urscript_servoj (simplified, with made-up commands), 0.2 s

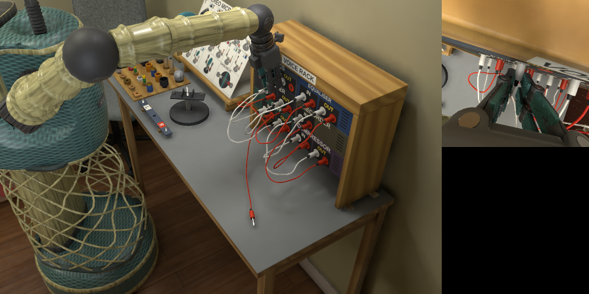R joints 133 27 56 94 -56 -64 13, 798 -43 1099, 21 17 -96, 64 -77 0, 13. Torso joints 530. Camera 835 -1209 1827, -13 75 -65, 99 15 -3
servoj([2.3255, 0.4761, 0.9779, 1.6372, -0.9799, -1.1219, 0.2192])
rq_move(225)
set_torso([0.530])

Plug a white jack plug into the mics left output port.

servoj([2.3139, 0.4634, 0.9811, 1.6170, -0.9825, -1.1076, 0.2129])
rq_move(255)
